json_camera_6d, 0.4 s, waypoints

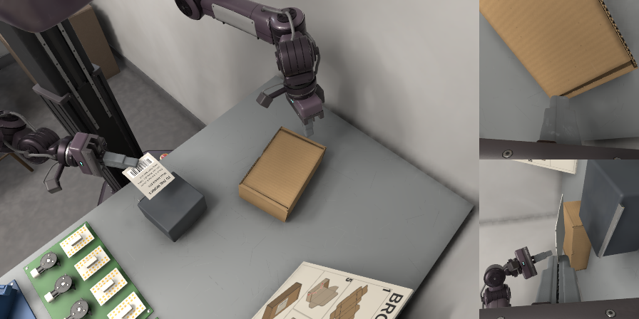R -244 10 714, 98 20 6, -15 51 85, 0. L 169 -72 772, 28 64 71, -26 -66 70, 0. Base. Camera 749, -2 -54 -84
{"right": {"position": [-0.244, 0.010, 0.714], "rotation": [-0.135, 0.837, -0.531, -0.154, 0.512, 0.845], "gripper": 0.000}, "left": {"position": [0.169, -0.072, 0.772], "rotation": [-0.925, 0.379, 0.020, -0.257, -0.665, 0.702], "gripper": 0.000}, "base": [0.000, 0.000, 0.000]}

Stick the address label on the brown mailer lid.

{"right": {"position": [-0.102, -0.008, 0.724], "rotation": [-0.068, 0.843, -0.534, -0.166, 0.518, 0.839], "gripper": 0.000}, "left": {"position": [0.170, -0.072, 0.773], "rotation": [-0.925, 0.379, 0.020, -0.257, -0.665, 0.702], "gripper": 0.000}, "base": [0.000, 0.000, 0.000]}
